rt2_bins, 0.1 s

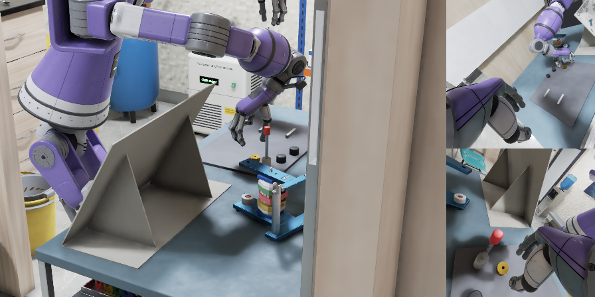R 445 -128 68, 0 0 -100, -88 -47 0, 43, tips 15 18 124, 24 76 126, 6 76 126, -10 40 66. L 448 266 292, 0 0 -100, -71 71 0, 39, tips 15 -20 124, 24 -73 125, 7 -74 126, -10 -41 66. Base. Camera 647 -1857 798, -15 90 -40, 99 16 0

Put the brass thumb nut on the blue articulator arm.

0 130 124 119 128 128 128 139 128 128 128 128 128 128 128 128 128 128 128 128 128 128 128 128 128 128 152 128 128 128 128 128 128 128 128 128 128 128 128 128 128 128
